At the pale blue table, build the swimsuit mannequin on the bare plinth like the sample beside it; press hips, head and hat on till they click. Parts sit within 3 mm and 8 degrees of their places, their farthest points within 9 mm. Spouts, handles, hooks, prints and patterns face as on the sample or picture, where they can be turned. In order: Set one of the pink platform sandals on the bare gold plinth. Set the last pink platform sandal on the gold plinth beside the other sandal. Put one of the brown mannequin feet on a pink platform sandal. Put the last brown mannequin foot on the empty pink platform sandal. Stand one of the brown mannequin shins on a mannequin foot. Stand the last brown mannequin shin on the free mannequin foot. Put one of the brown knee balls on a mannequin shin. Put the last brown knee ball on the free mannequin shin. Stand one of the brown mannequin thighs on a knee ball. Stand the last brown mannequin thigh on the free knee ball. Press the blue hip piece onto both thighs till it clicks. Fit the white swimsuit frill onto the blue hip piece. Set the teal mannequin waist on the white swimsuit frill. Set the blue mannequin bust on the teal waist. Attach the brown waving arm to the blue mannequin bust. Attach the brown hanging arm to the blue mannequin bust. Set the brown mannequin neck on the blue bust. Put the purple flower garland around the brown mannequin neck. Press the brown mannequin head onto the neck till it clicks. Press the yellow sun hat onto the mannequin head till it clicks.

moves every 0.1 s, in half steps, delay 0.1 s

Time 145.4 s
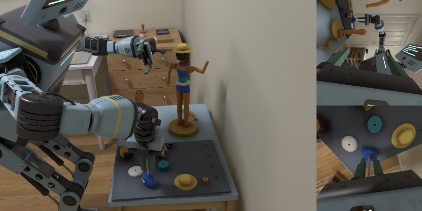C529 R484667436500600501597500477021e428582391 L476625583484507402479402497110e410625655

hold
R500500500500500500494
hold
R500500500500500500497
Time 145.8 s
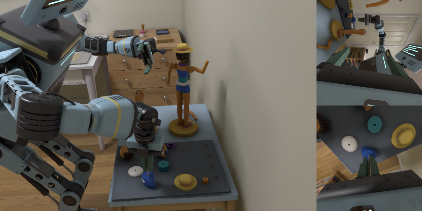C529 R484667436500600501597500477008e428582391 L476625583484507402479402497110e410625655

hold
R500500500500500500497
hold
R500488500
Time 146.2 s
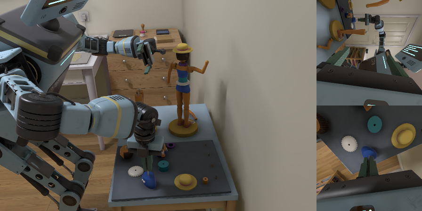C529 R484667436500600501597500477004e428582391 L476625583484507402479402497110e410625655

R500468500500500500504
R500442500e489474498
R500420500e487466496
R499404504e488462498
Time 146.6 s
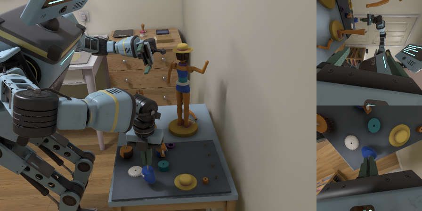C529 R484658436500600501597500477004e426580391 L476625583484507402478402497110e410625655

R498398512500502502500e490460502
R498396527500506500500
R496400539500510500500
R494408552500512500500
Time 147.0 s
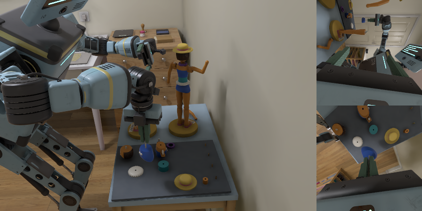C529 R484636440500600501597500474004e424571391 L476625582484507402479402497110e410625655

R494418564500514500500e521456529
R492428576500516500500e526450538
R492440588500520500500e534452547
R489454595500522500500e539460555
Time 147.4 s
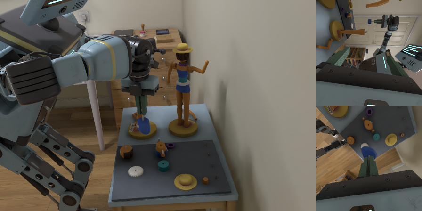C529 R482619454500600501593500463004e428562397 L476625582484507402479402497110e410625655

R489464599500522500500e540462560
R488472603500522500500e544476562
R488480605502524500500e547488563
R488490605502524502500
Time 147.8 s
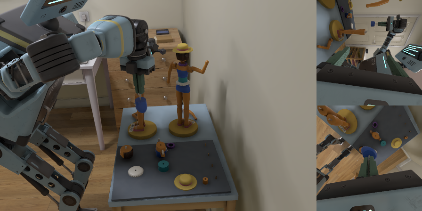C529 R479611476501600500585500448004e437554409 L476625583484507402479402497110e410625655

R489494607502524500500
R489496607500524500500e534476584
R488496605500524500500e528476589
R490500601500524500500e524482587
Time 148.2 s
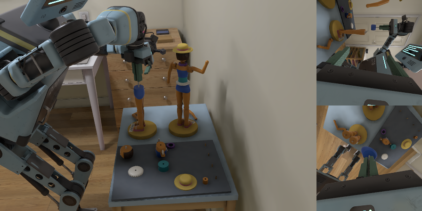C529 R477610499500600500574500433004e446550426 L476625582484507402479402497110e410625655

R489506597502522500500e521490584
R492514578502518500500e517496568
R494522552502512500500
R498522525
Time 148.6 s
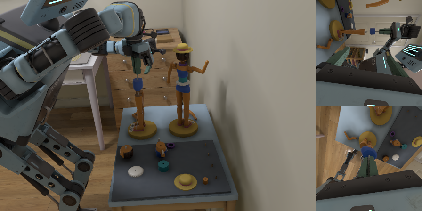C529 R475612518500600501563500423004e450548444 L476625583484507402478402497110e410625655

R499512508500502500500
hold
hold
hold
hold
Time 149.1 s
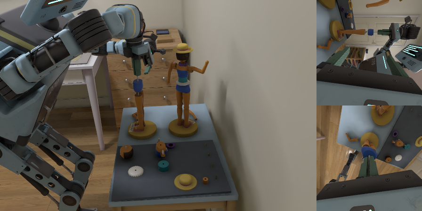C529 R475614520500600501562500422004e451549447 L476625583484507402479402497110e410625655

R500504500500500498500
R500510500
R500512500
R500512500
R500512500
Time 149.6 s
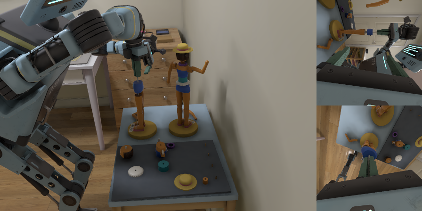C529 R475616520501600501562500422004e452549447 L476625583484507402479402497110e410625655

R500512500
R500508500
hold
hold
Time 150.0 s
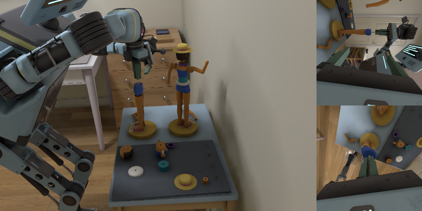C529 R475618520501600501562500422004e452550447 L476625583484507402479402497110e410625655

hold
R500504500
R500510500
R500514500
R500516500
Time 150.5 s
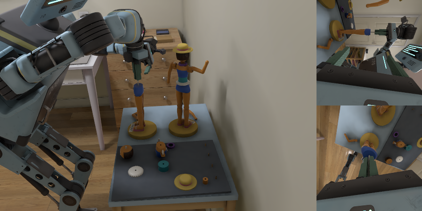C529 R475619520501600501562500422004e453551447 L476625583484507402479402497110e410625655

R500522500
R500526500
R500528500
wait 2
R500520500
R500512500
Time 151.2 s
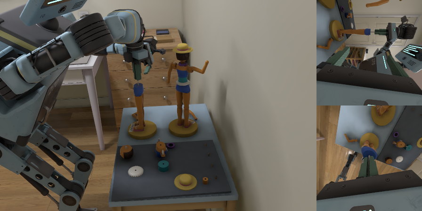C529 R475619520501600501562500422004e453551447 L475625582484507402478402497110e410625655

R500504500
R500498500
R500496500e496492501
Re496492503
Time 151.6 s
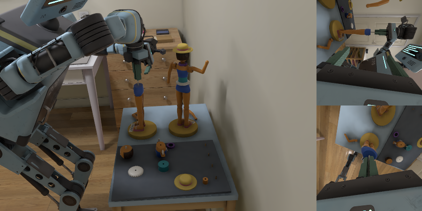C529 R475619520501600501562500422004e453551447 L476625583484507402479402497110e410625655

hold
hold
R500496500500498500540
R500496500500498500540
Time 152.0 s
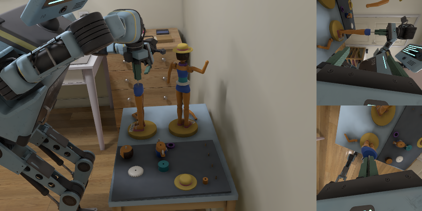C529 R475619520501600501562500422004e452551447 L476625583484507402479402497110e410625655

R500498498500500500540
R500500500500500500540
hold
hold
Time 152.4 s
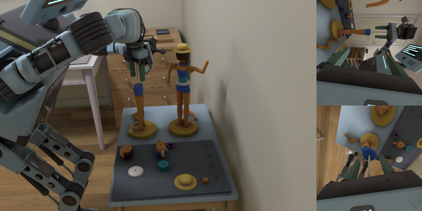C529 R475619520501600501563500422063e452550447 L476625583484507402479402497110e410625655

hold
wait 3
R500492500
R500476500
R500460500
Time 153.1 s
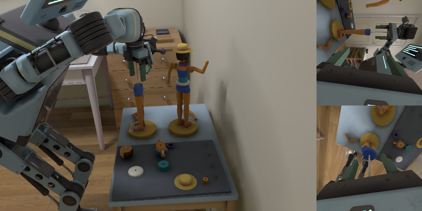C529 R475617520501600501563500422067e452550447 L476625583484507402479402497110e410625655

R498452500
R498448498e486474502
R499448496498502500500
R499456484498506502500e492492487
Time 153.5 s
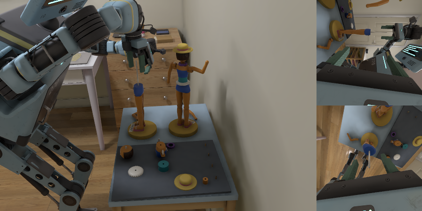C529 R475607520501600501562500422067e450546447 L476625583484507402478402497110e410625655

R498470460499510508500e500514464
R497498434500516512500
R495532418498522514500
R494552412497524517500
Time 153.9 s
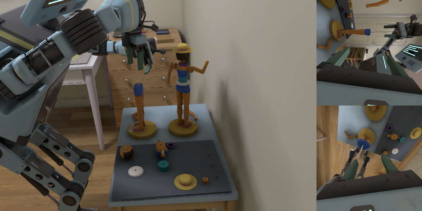C529 R474603510495600501555503416067e449547440 L476625583484507402479402497110e410625655

R494558412497524519500
R494558412497524517500e487534433
R494560412495524517500e482530436
R494560414495522517500e483534442
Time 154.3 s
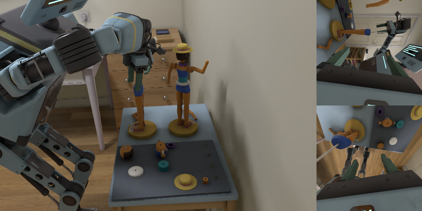C529 R473616491482598500538507408067e447555424 L476625583484507402479402497110e410625655

R493562418494520515500e484536448
R496564422494520513500e482534452
R496566424492520513500
R495568430492518513500
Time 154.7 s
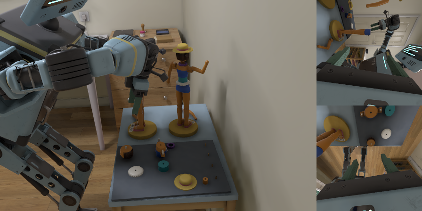C529 R472630473471596500522507403067e444563412 L476625583484507402479402497110e410625655

R496572436494516513500
R497576442494514511500
R497578446493514509500e495538483
R497580454495512509500e501534492
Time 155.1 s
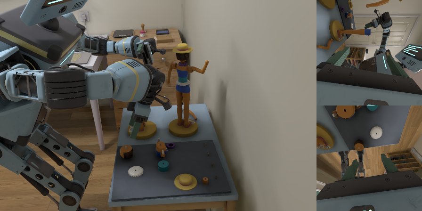C529 R471646459462593499510503401067e441572406 L476625582484507402479402497110e410625655

R498582462497508507500
R498584472497506505500
R499584480496506503500
R500574488
